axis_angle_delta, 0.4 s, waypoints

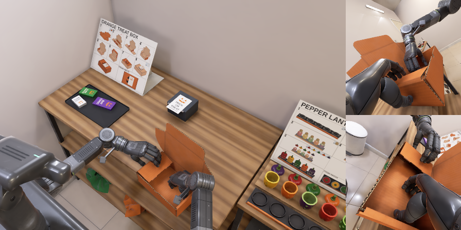R 473 -26 817, 1 0 -100, 19 98 0, 57, tips 15 11 124, 20 85 125, 4 82 125, -13 82 122, -27 85 109. L 484 126 865, 21 -62 -76, -24 72 -65, 55, tips 14 -9 124, 21 -79 126, 4 -79 125, -12 -79 122, -27 -80 109. Base. Camera -27 -389 1958, 53 42 -74, 61 -79 -1

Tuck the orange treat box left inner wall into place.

right position: -0.3 -0.3 -1.6; rotation: -0.91 0.41 -0.05 2.4; gripper: 6.0; thumb: 0.0 0.1 0.1; index: 0.0 0.5 0.1; middle: 0.0 0.3 0.2; little: 0.0 -0.1 0.0
left position: 0.2 0.0 -0.9; rotation: 0.87 0.24 -0.43 13.8; gripper: 4.2; thumb: 0.2 -1.2 0.0; index: 0.0 0.2 0.0; middle: 0.0 0.0 0.0; ring: 0.0 0.2 0.0; little: 0.0 0.3 0.0
base: 0.0 0.0 0.0
